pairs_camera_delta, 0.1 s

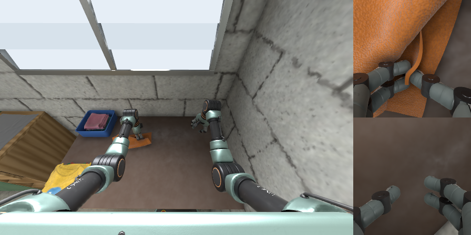R 138 74 786, -17 55 82, -69 -66 30, 29, tips 0 -24 146, 12 23 147, -12 23 147. L -264 137 861, 1 66 75, -31 -72 63, 0, tips 0 5 140, 12 -10 143, -12 -10 144. Base. Head 0 50. Camera 768, 0 -64 -77

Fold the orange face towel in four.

R: position x=+0 y=+0 z=+0 grip=+1 thumb thumb_x=+0 thumb_y=+0 thumb_z=+0 index index_x=+0 index_y=+0 index_z=+0 middle middle_x=+0 middle_y=+1 middle_z=+0 | L: position x=+1 y=+4 z=+0 rotation rx=-0.4 ry=+0.2 rz=-0.2 grip=+1 thumb thumb_x=+0 thumb_y=+4 thumb_z=+3 index index_x=+0 index_y=-1 index_z=+1 middle middle_x=+0 middle_y=+0 middle_z=+1 | base forward=+0 left=+0 turn_left=+0.0 | head pan=+0.0 tilt=-0.1
